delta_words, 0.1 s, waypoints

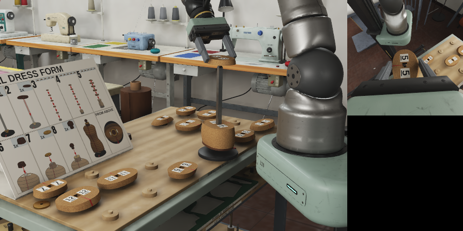R 124 195 1272, 30 71 -64, -91 1 -41, 73. Base. Camera 492, 0 27 96, 100 1 0

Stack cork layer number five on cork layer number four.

R left 2 down 40 away 2 tipleft 1 close 7 B500500500
